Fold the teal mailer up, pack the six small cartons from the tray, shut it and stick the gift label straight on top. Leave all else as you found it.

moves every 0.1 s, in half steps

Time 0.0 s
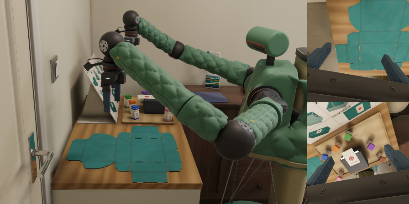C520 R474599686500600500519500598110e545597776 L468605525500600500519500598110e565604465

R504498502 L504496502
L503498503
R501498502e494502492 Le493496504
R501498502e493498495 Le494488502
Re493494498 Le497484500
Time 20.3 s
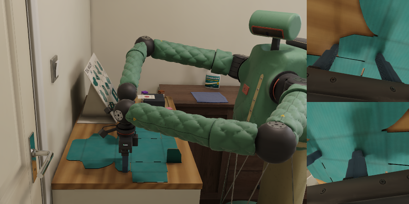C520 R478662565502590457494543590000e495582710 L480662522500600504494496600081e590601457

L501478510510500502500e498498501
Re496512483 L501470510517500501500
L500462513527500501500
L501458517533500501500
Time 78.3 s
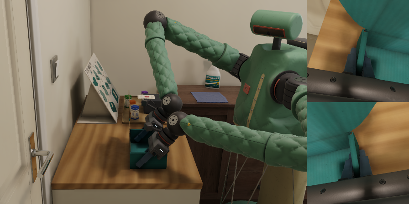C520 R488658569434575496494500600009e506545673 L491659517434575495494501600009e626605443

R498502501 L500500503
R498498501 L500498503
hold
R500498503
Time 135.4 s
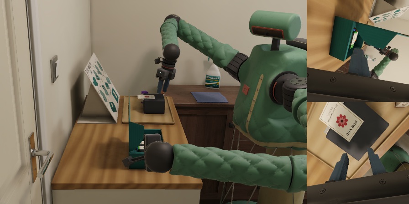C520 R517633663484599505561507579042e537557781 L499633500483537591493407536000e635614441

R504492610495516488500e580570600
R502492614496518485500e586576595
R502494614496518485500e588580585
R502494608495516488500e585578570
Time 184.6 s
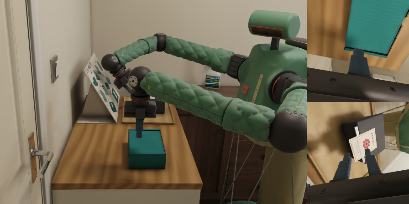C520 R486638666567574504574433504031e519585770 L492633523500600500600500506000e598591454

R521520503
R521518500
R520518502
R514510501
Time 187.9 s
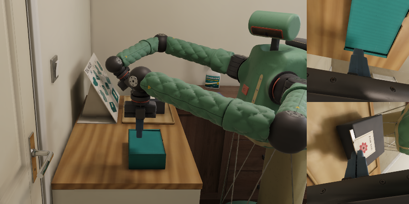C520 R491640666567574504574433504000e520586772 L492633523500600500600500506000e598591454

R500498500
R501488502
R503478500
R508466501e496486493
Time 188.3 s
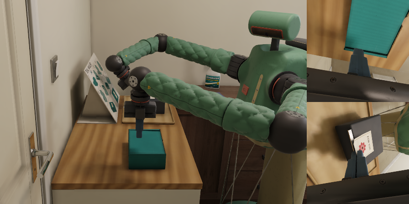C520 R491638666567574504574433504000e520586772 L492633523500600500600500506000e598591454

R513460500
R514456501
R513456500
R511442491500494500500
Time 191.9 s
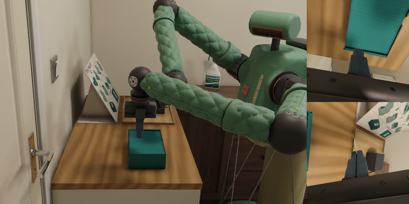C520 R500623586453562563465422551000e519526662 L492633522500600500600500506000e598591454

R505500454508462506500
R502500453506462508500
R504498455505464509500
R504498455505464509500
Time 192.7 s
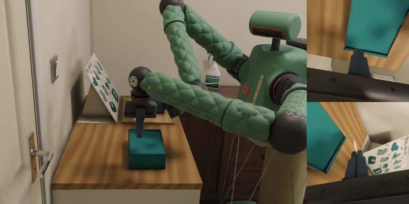C520 R501624563417548529455412518000e526523649 L492633522500600500600500506000e597591454

R507498455503464510500
R507500455503464510500
R505500456502464509500
R506506464502468509500
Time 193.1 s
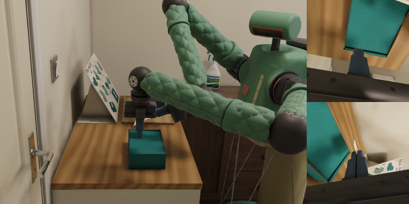C520 R502624554410542509459409505000e529521646 L492633522500600500600500506000e597591454

R507518471501474507500
R506536482501484504500
R504546492500492503500
R503532497
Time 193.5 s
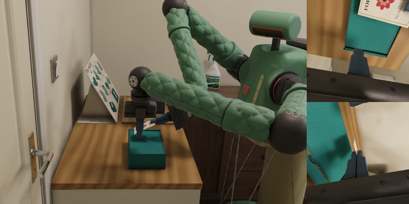C520 R503630548407538495463407497000e529525641 L492633522500600500600500506000e597591454

R503510503
hold
hold
hold
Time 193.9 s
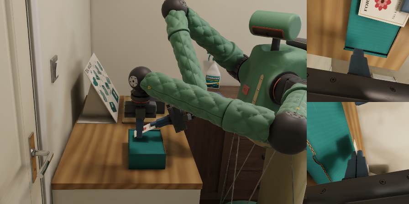C520 R503633548407537494463407498000e528525641 L492633523500600500600500506000e597591454

hold
hold
R501496504
R501496504
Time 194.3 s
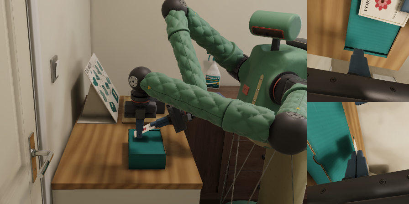C520 R503633548407537494463407497000e528525641 L492633522500600500600500506000e597591454

hold
hold
R503506503 L500502534
R504514505 L496510566500498500500
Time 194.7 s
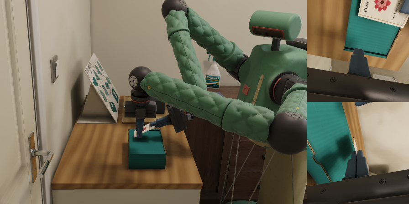C520 R503634548407537494463407498000e528526640 L492633525500600500600500506000e596591455

R502518506 L495512580
R502518506 L495510578
R505518503 L495510578e454504529
R510518502 L497510574
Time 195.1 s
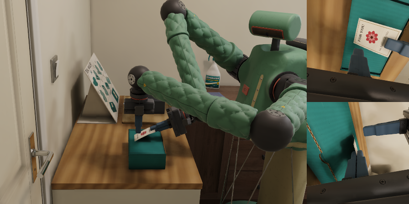C520 R503638549407537494463407498000e527529638 L491636540500600500600500507000e586591461

R510516502 L500504547
R508514504 L501504517
R507510502 L501526502
L503548500
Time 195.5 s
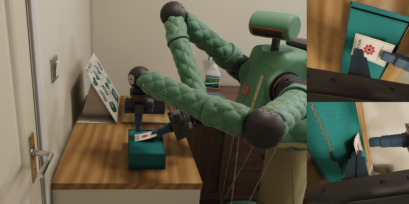C520 R505642549407537494463407497000e527531636 L490640547500600500600500507000e583593463

L501540502
L500518503
L503508503
L503506503
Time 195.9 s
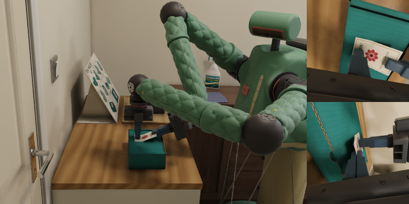C520 R505642549407537494463407498000e527531636 L490646547500600500600500507000e583596462

L501506502
hold
hold
R503496503500500500514
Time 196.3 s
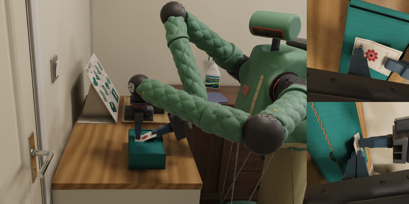C520 R505642549407537494463407498000e527531636 L490646547499600500600501507000e583596462

R503496503500500500512
hold
hold
R515496503
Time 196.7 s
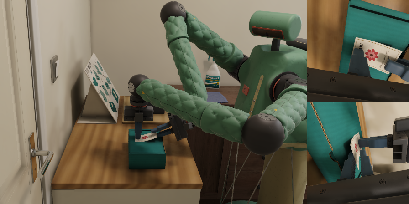C520 R505642549407537494463407497012e527531636 L490646547499600500600501507000e583596462

R535494504
R545488519500500494500
R543478548501500483500
R522470576501500473500
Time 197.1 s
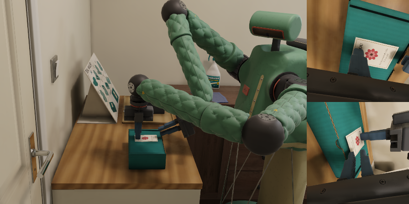C520 R513640554410542494458409497012e527528640 L490646547499600500600501507000e583596462

R498466593500500469500
R482466599501500467500
R476468602503502469500
R477472590502502472500
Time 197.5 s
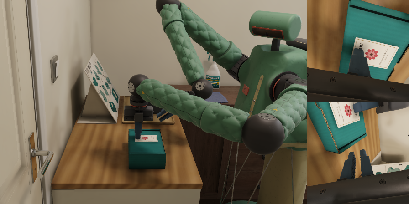C520 R510633574422562495438421496012e521521671 L490646547499600500600501507000e583596462

R481476571502500477500
R489484543501500486500 L503500500
R496492519 L506492500
L517488501
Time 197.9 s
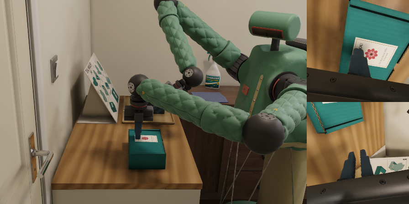C520 R507630584429571495430429495012e520521688 L490646547500600500600500507000e583596462

L534490503e509494495
R504496505500500500500 L534498506
L519502504
L507504505
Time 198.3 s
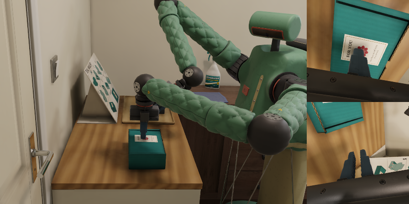C520 R507630584429571496430429495012e520521689 L496646548499600500600501507000e586595460

L500508503
L501502502
R503498500 L504490502
L515488503
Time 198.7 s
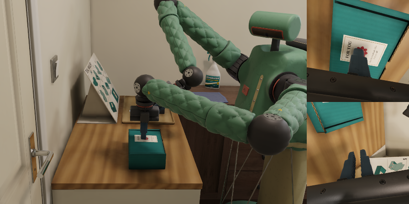C520 R507630584429571496429429495012e520521688 L496646548500600500600500507000e586595460

L532490504
L535496504
L519502504
L504508502
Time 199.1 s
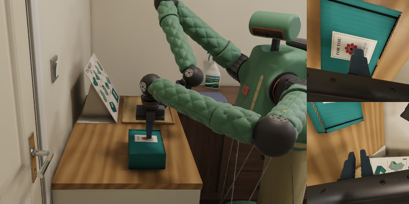C520 R507630584429571496430429495012e520521688 L501646548499600500600501507000e589596458

L500508503
L503500503
L504490505
L515486503
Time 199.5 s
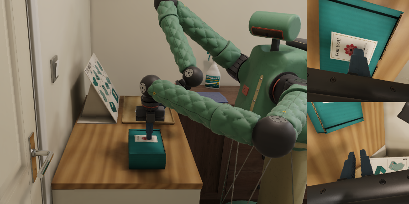C520 R507630584429571496429429495012e520521688 L501647548500600500600500507000e589596458

L532490504
L535498504
L518504503
L504506502
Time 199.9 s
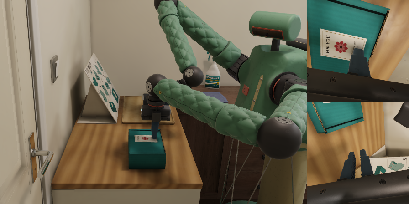C520 R507630584429571496430429495012e520521688 L507646549499600500600501507000e592596456

L500508503
L500494503e496500501
L503474503e494486505
L503468503
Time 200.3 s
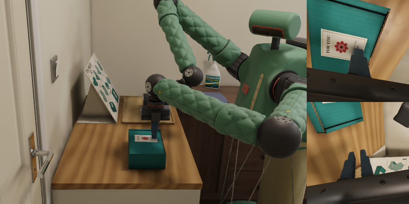C520 R507630584429571496429429495012e520520688 L507646548500600500600500507000e592595456

L503480503
hold
hold
hold
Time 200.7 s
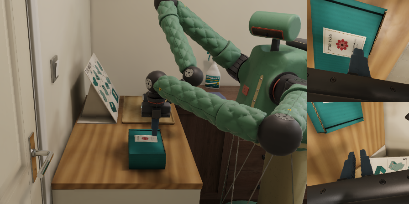C520 R507630584429571496429429495012e520521688 L507643549500600500600500507000e592594457

hold
hold
L501496504
hold
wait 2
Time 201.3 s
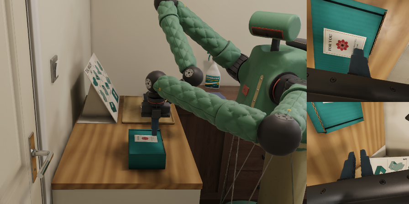C520 R507630584429571496429429495012e520521688 L507643549500600500600500507000e592594457

R499488514500500500540 L502476496500500500540
R495478525500500500540 L503454485500500500540
R496472532500500500540 L505436469500500500540
R496474529500500500540 L505434454500500500540
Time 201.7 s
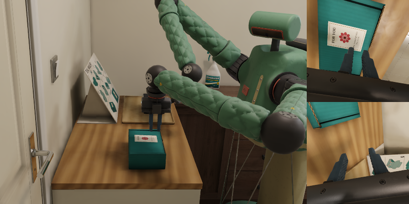C520 R506627588430571496429429495054e521519694 L507635545500600500600500507030e595591455

R495474528500500500526 L505442435500500500540
R495474528 L507458421499500498531e544488478
R495474528 L507466415
R495474531 L507464413
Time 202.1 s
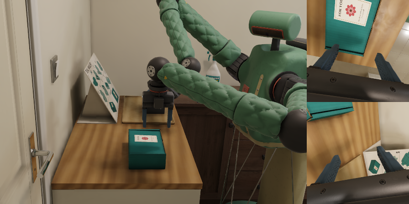C520 R505621594430571496429429495080e523517703 L508625528500600500600500507079e606588450

R496476529 L507468415
R495476528 L506468417
R497484518 L506474430
L506480451e522498492
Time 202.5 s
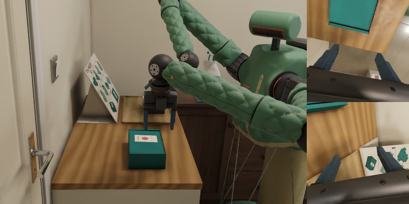C520 R504618599430571496429429495080e525516710 L509619512500600500600500507079e615589447

L502488475
hold
R501498504 L503496503
hold
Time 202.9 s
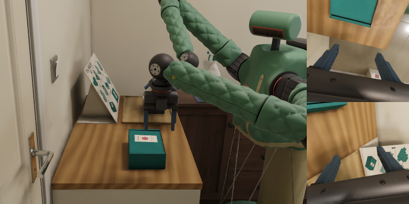C520 R503618599430571496429429495080e525516710 L510618506500600500600500507079e617588446

hold
hold
R504498502
hold
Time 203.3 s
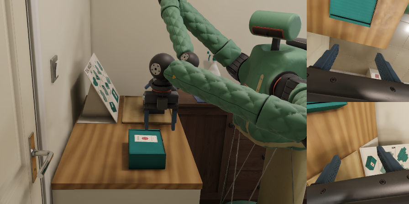C520 R504618599430571496429429495080e525516710 L510618506500600500600500507079e617588446

hold
hold
hold
R503496503
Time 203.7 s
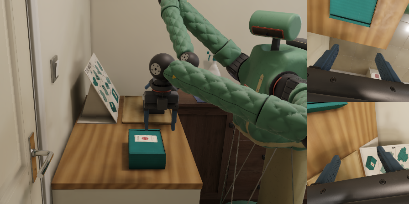C520 R504618599430571496429429495080e525516710 L510618506500600500600500507079e617588446

hold
hold
hold
hold
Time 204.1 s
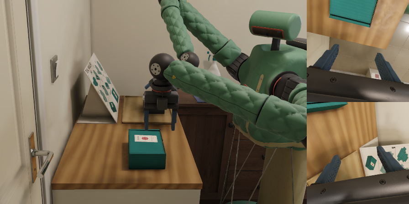C520 R504617599430571496429429495080e525516710 L510618506500600500600500507079e617588446

done
